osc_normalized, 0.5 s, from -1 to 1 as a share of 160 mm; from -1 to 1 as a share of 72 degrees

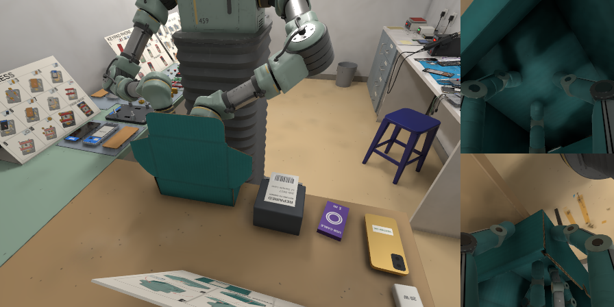R 420 -44 46, 10 18 -98, -49 86 11, 56, tips 0 -39 147, 24 14 147, -35 21 147. L 470 95 17, 0 0 -100, 99 -11 0, 42, tips 0 30 147, 25 -14 146, -24 -14 146. Base. Camera 984 330 555, -75 -26 -61, -29 95 -4

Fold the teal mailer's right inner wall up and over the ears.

[-0.036, -0.026, -0.069, -0.049, 0.041, -0.061, 0.54, 0.000, 0.052, -0.008, -0.043, -0.026, -0.018, 0.062, -0.035, -0.015, 0.002, 0.003, -0.001, 0.000, 0.000, 0.000, 0.27, 0.000, 0.000, 0.000, 0.007, -0.003, 0.000, -0.012, -0.004, -0.004, 0.000, 0.000, 0.000]
